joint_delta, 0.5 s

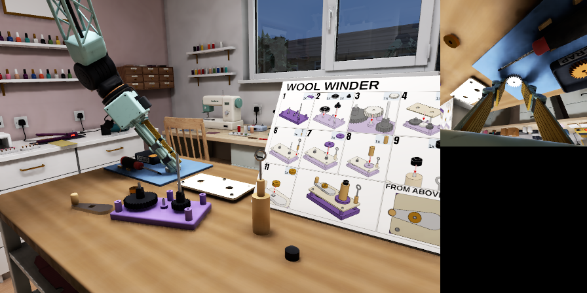R joints -30 53 94 -55 44 -51, 865 261 38, 32 -47 -82, 82 57 -1, 49. Torso joints 160. Base. Camera 208 -296 270, 84 49 -22, 50 -87 -4

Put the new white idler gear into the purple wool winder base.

R500500501498499502487 B500500500
